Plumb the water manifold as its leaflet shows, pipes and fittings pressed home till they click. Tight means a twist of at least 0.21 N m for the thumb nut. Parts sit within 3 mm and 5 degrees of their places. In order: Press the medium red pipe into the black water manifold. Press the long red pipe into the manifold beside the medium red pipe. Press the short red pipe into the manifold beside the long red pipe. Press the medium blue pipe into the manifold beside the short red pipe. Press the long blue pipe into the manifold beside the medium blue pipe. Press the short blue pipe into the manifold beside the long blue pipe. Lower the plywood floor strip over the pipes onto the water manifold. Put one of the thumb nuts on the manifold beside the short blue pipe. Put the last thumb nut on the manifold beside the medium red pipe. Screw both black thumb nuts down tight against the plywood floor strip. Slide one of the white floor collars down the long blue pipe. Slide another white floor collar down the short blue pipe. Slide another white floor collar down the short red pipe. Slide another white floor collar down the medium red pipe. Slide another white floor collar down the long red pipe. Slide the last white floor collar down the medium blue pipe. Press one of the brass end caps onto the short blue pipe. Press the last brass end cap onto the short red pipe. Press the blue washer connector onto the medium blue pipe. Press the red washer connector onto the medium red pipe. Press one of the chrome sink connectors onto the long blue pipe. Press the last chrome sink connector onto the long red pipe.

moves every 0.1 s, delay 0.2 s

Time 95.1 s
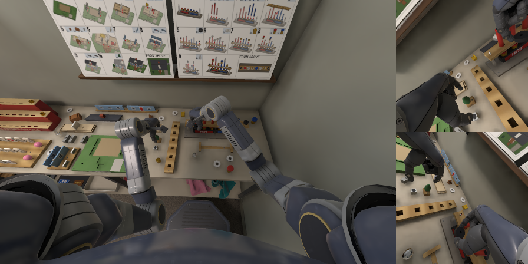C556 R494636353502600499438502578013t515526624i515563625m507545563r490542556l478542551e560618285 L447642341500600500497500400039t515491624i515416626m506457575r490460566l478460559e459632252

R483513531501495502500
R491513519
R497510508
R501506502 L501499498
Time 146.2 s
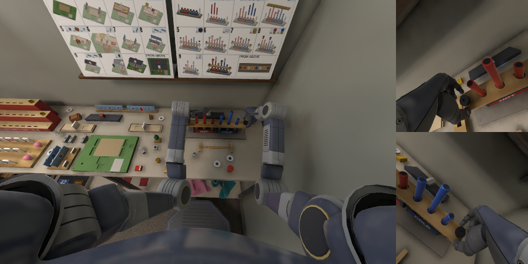C556 R567648364501600500475501597022t514521624i515572626m506543574r490540566l479539560e566626271 L485648368500600500518500402022t515479624i516428626m507456574r490460566l479461559e481621268

R499499499500499500500
hold
hold
hold
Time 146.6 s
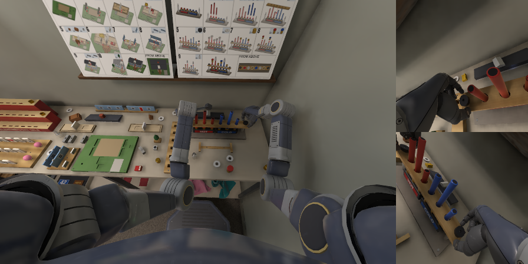C556 R568648364500600500461500592022t514521624i515572626m506543574r490540566l479539560e568625271 L485648367500600500528500404022t515479624i516428626m507456574r490460566l479461559e482620268

Rt500505500i500495500 Lt499496500i499505500
R499500498i500494500 L500500499
Rt500505500i500494500 Lt500496500i500506500
R499499499t500505500i500494500 Lt500496500i500506500
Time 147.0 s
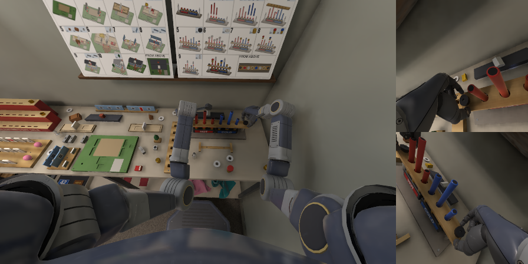C556 R567648364500600500461500592017t515525624i515569626m506543574r490540566l479539560e568625271 L485648367500600500527500404017t515476624i515431626m507456574r490460566l479461559e482620268

Rt500504500i500496500 Li500506500
Rt501500500i500497499 Lt501500500i500503499
Rt501512497i502486496m500500499r500500499l500501499 Lt501488497i502514496m500500499r500500499l500500499
Rt502524492i504475491m501500497r500500497l500500497 Lt502476492i504525490m500500497r500500497l500500497
Rt504532487i506468486l501500497 Lt503469488i506531486
R499499498500501500500t503531487m500500497r500500497l501500497 L499499499500501500500m500500497r500500497l501499497
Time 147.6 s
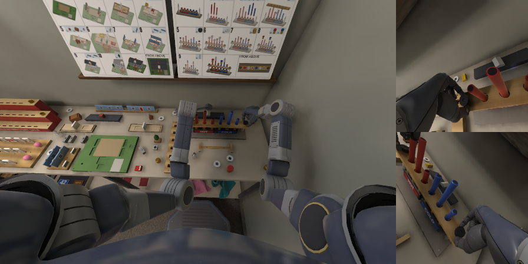C556 R568648364500600500461500592011t515528624i515565626m506543573r490540565l479539559e568625271 L485648367500600500527500404012t515473624i515436626m507456573r490460565l479461559e482620268

R499499498500508500500t503532487i506468486m500500497r500500497l501501497 L499499499500508500500t504469488i506531486m500500497r500500497
R499499499500515500500t503531487m500500497r500500497 L499499499500515500500m500500497l501499498
R499499499500518499500m500500497r500500497l500500498 L499499499501518500500m500500497r499500497l500500498
R499499499500519499500t506531487m500500497r500500497l500500498 L500499499501519499500
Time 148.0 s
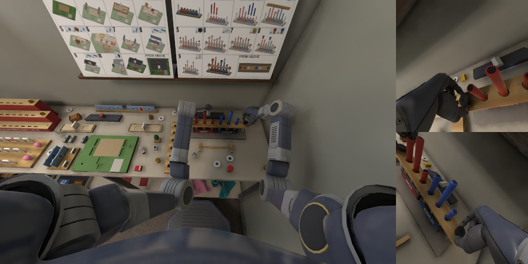C556 R567648364500600500469500595010t514529624i515565625m507543569r490540561l479540555e566626269 L485648367500600500519500402011t516472624i515437625m507456569r491460561l479460555e480621268

R500499499500519500500 L500499499500519499500t499469488m500500497r500499497l500500498e496500504
R500499499500518500500t510531487m500500497r499501498l500501498 L501499499500518500500
R501499499500511500500 L501499499500511500500t495470488m500500497l500499498
hold
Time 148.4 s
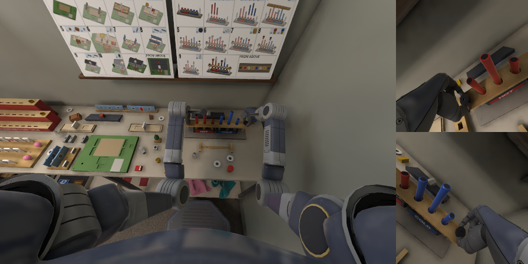C556 R567648364500600500497500600009t508530624i517564626m507543566r491540558l479540553e563627267 L485648367500600500491500400010t522471624i515437625m507456566r490459558l479460553e478622268

Rt515531487m500501498r500502499l500501499 Lt492470488i506532485m499499498r499499499l500499499
hold
R501499498500502499500 L502499499500502500500t491470488r500499499
R501499498499509499500t516532487m500501500 L502499498500509500500
R501499499499515500500 L503499498500515500500
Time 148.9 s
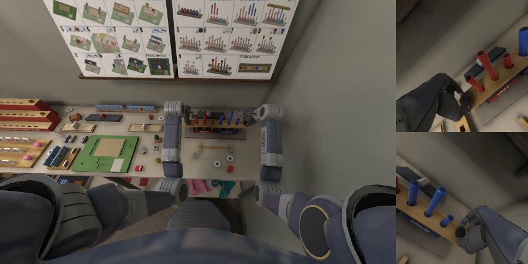C556 R567648364500600501503499600010t508530623i517564626m507544563r490542556l478542551e563628267 L485648367500600500485500401010t523471624i515437625m506455563r490458556l478459551e478622269

R501499498500511500500 L503499498500512500500t489470488r499499500
Rt519532486 L498499499
hold
hold
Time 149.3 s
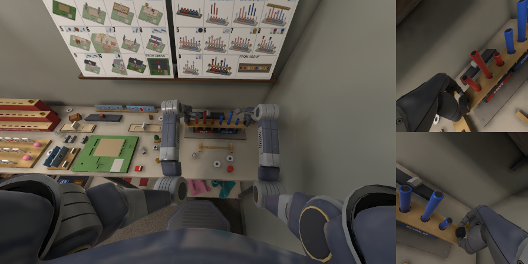C556 R567648364500600500517500599010t507530623i518563626m507545563r490543556l478542551e562628267 L486648367500600500471500404010t520471624i515437625m506455562r490458556l478459551e477622270

R501499498499509500500t521532486i503470486 Lt496485495i503517494
R501499498499516500500 Lt500501500i500501500
R501499498500513499500t522533486 Lt500501500i500499500
Rt507527488 Lt499502500i500498500
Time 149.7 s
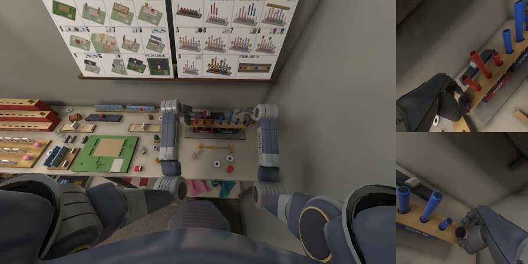C556 R566648364499600500524500597010t512529624i518563625m507545563r490543556l478542551e560628267 L486648367500600500470500405011t520471624i515436625m506455562r489457556l478459551e476622270

Rt491504499i504474487 Lt498503500i500496500
Rt491497503 L498498497t496505500i500493500m500500502r500501502l500501501
Rt492498502i504477488 Lt494505500m500503504r500500504l501503503
Lt494504500m500502507r500501504l501502505
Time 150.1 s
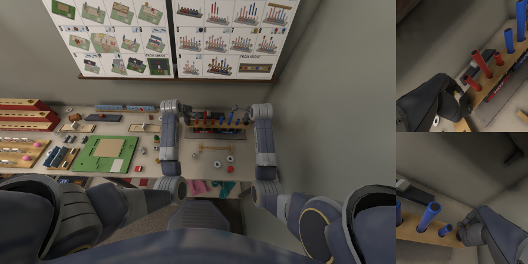C556 R567648365500600501532499595000t527558613i517556623m507545563r490543556l478542551e560628266 L486648366500600500469500405016t522475624i515434626m506455562r489457556l478459551e476622269

Lt497501500m500501507r501503504
Lt499499500i500499500m500499506r501502504l500500502
Rt492496503i503479490m500500499r500501499l500501499 L501498496r500502503l500500502
Rt491489506i502487495m500501497r500501498l500501498 L501497495m500500502r500500502
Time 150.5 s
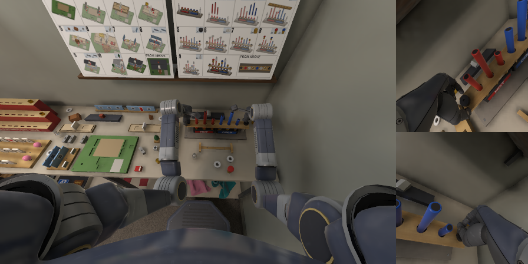C556 R567648365500600501532499595000t526557613i517557624m507545563r490543556l478542551e560628266 L485648366500600500470500405022t515480624i515428625m506457571r490460562l479461556e477622269

Rt490481508i499495499 L501497496m500500502r500500502l500500502
Rt489474509i497502500r499501498l500501499
Rt491483507i500493498m500499503r500500502l501499502 Lr500499501l501500502
Rt492496503i503481492m500498505r500499503l501498503 Lr500499501
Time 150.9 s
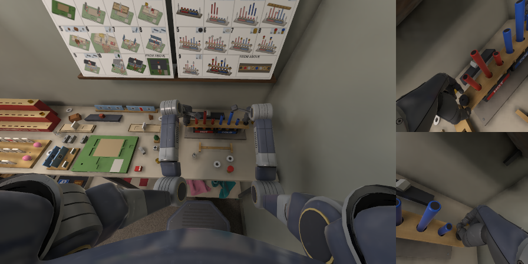C556 R566648365500600501532499595000t526553615i517560625m507546560r490543554l478543549e560628267 L486648366500600500470500405022t515479624i515427625m506457574r490461565l478461558e477622269

Rt494499502i503479491m500500502r500499502l500499501 L501498498501496500500
Rt493491504i501490495m500500502r500500503l500499501 L501498497500485500500
R505501493498500500500t490477507i499505500m500499507r500499504l501498506 L501499497500475500500
Rt490471507i499513501m499498509r500498508l501498508 L501498498500471500500
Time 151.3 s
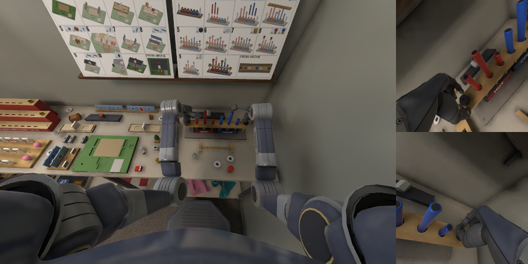C556 R566647365500600502532498595000t525551617i516558624m507545563r490543557l478541551e561628267 L486648366500600500476500403022t515479624i515427625m506457574r490460566l479461559e478622268

Rt489468508i499514501r500498506 L501498498500474500500
Rt487466507m500500504r500499504 L501499498501485500500
Rt486471503i500503500 L500501499
R500501500t495493500r500500501 L499501501
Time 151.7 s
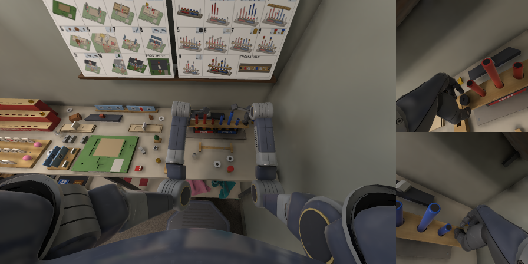C556 R567647365500600500533500595014t521529623i515571625m506543572r490541565l479539559e561628268 L486647367501600500514500401022t515479624i515427625m506457574r490460566l479461560e481622267

Rt501505500
Rt503509500i500499500
L499499498500500500500
hold
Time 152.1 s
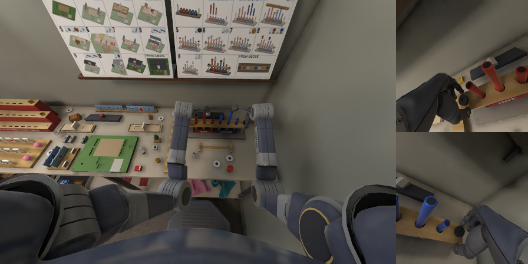C556 R567648364500600500532500595026t513517624i515573625m507543574r490540566l479539559e560628268 L485648367500600500516500401022t515479624i515427625m506457574r490460566l479461560e480622267

hold
L499500500
L498500501
hold
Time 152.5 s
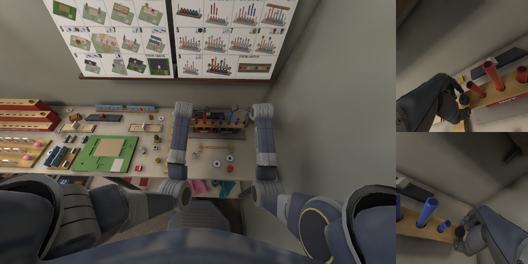C556 R567648364500600500532500595022t515521624i515572625m507543574r490540566l479539559e560628268 L485648367500600500516500401022t515479624i515427625m506457574r490460566l479461560e480622267

hold
R500499499500483500500 Lt500499500i500502500
R500499499500466500500 Lt500495500i500505500
R500499499501461500500
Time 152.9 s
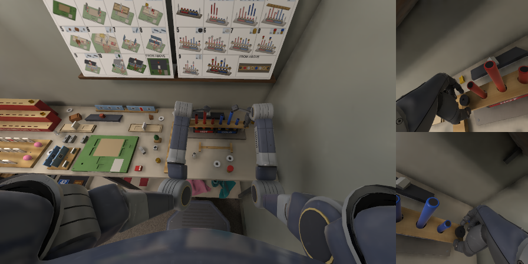C556 R567648364500600499522501598022t515521624i515572625m507543574r490540566l479539559e561628267 L485648367500600500516500401021t515479624i515428625m506457574r490460566l479461559e480621267

R500499499501464500500 Lt500496500i500505500
R500499499500478501500 Lt500496500i500505500
R500499499500492501500 Li500505500
Lt499500500i500502500
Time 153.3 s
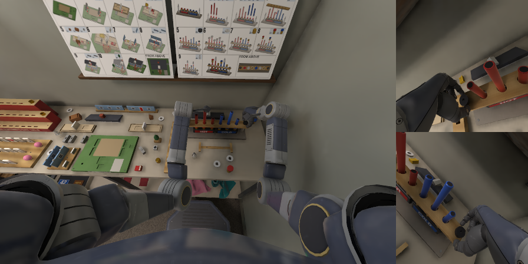C556 R567648364501600500475500597022t515521624i515572625m507543574r490540566l479539559e565626269 L485648367500600500516500401014t515474624i516433626m506457574r490460566l479461559e480621268

Lt500488497i501512496m500500499r500500499l500500499
L499500499t502476492i503524491m500500497r500500497l500500497
L499500499500501500500t503468487i505531486e504498501
L499499499500508500500m500500497r500500497l501500497
L499499499500515500500i506531486m500500497r500500497
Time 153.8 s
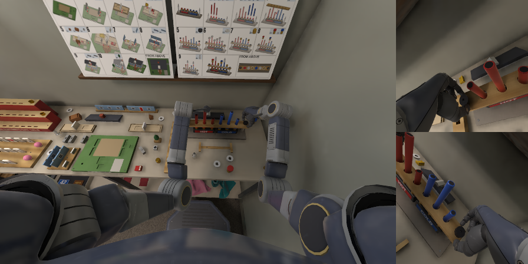C556 R568648364500600500472500596022t515521624i515572625m507543574r490540566l479539559e566626270 L485648367500600500515500401011t515472624i515436625m506457572r491460564l479461557e481621267

L499499499500518500500m500500497l501499498
L500499499500519500500m500500497r499500497l500500498
L500499499500519500500
L500499499500518499500t496470488m500500497r500499497l500500498
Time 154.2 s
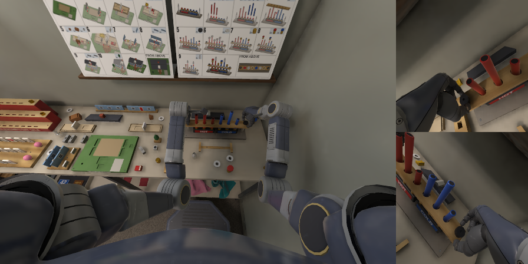C556 R568648364500600500472500596022t515521624i515572625m507543574r490540566l479539559e566626270 L485648367500600500493500400010t520471624i515436625m506456569r491460561l480460555e478622269

L500499499500512499500
Lt494470488m500500497r500499498l500499498
hold
hold
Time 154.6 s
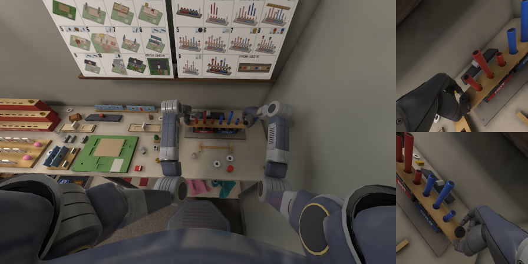C556 R567648364500600500472500596022t515521624i515572625m507543574r490540566l479539559e566626270 L485648367500600500472500404009t521471624i515436625m506456565r490459558l479460552e476622270

R499500499500500499500t501503500i500496500 L498499499500508500500t494470488i506531486m500499499r499499499l500499499
L497499500500515500500
R499499499t500503500i499496500 L497499500500511500500t492471488i506532485m500499499r500499499l500499500
Rt500503500i500496500
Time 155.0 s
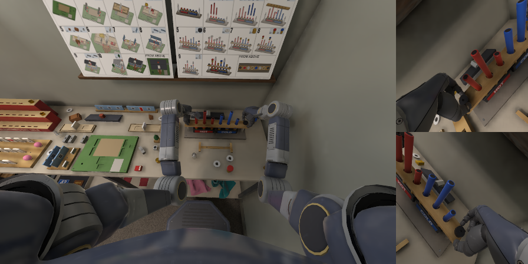C556 R568648364500600500472500596020t515522624i515570625m507543574r490540566l479539559e566626270 L485648367500600500465500406009t521470624i515436625m506456563r490458557l478459551e475622272

Rt500504500i500496500
R499499499500501500500t500504500i500495500 Lt490471488r500499500
Rt500504500i500501500
Rt500501500i500501500 Lt489471488
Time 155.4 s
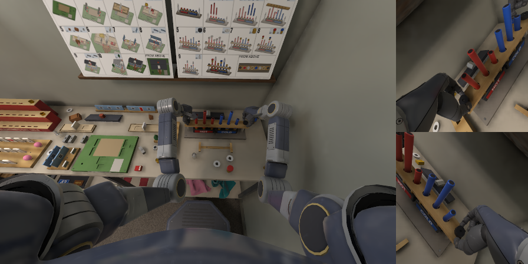C556 R568648364500600500473500596014t515526624i515567626m507543574r490540566l479539559e566626270 L485648367500600500459500409009t522470624i515436625m506455563r490458556l478459551e475622272

Rt501510497i502487496m500500499r500500499l500500499
R499499499500501500500t502521493i504474491m500500497r500500497l500500497 Lt488471488i506532485
R499499499500507500500t503530488i506467486l501500497
R499499498500515500500m500500497r500500497 Lt487470487
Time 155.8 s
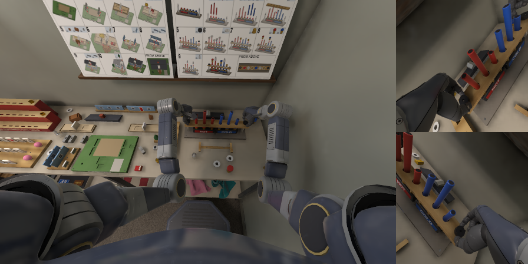C556 R568648364500600500474500597011t515529624i515566625m507543572r490540564l478539558e566626270 L485648367500600500459500409009t522470624i515436625m506455563r490457556l478459551e475622272

R499499498500519499500m500500497r500500497l501501498
R499499498500519499500t506529488i506469487m500500497l500501498
R500499499500519500500t509529488m500500497r500500497l500500498
R500499499500518500500m500500497l500500498 Lt487470487i506533484
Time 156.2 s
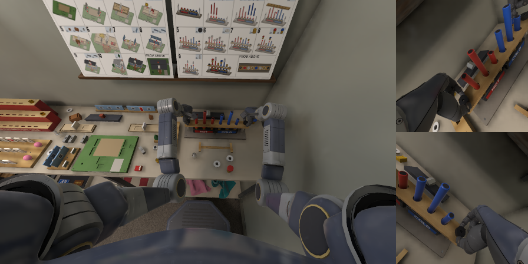C556 R567648364500600500498500600010t510530623i515565625m507544569r490540561l479540555e563627267 L485648367501600500459500409010t521470624i515436625m506455563r490457556l478459551e475622272

R498499498500511499500m500500497r500501497l500501498
R498499498500504499500 Lt486470487
Rt511528489m500501498l500501498
Rm500501498r499501499
